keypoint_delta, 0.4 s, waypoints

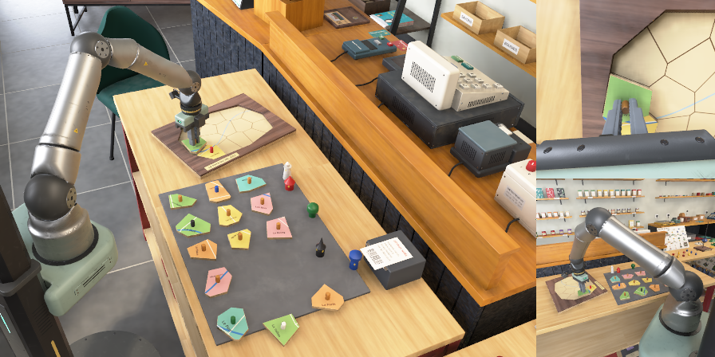R -234 1088 1471, 0 100 0, 62 0 78, 10. Base. Camera 1134, 1 65 76, 100 -1 0

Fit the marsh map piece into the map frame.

R500510497506500510494500494 B500500500
